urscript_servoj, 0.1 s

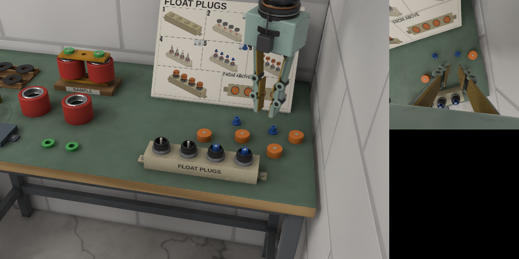R joints 37 57 64 1 58 -12, 840 -598 109, 3 -1 -100, -42 -91 0, 29. Torso joints 163. Base. Camera -65 -571 661, 80 14 -58, 18 -98 2
servoj([0.6391, 0.9928, 1.1128, 0.0102, 1.0051, -0.2122])
rq_move(213)
set_torso([0.163])
set_base([0.000, 0.000, 0.0000])

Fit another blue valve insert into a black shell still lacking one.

servoj([0.6377, 1.0868, 0.9287, 0.0095, 1.1046, -0.2096])
set_base([0.000, 0.000, -0.0001])
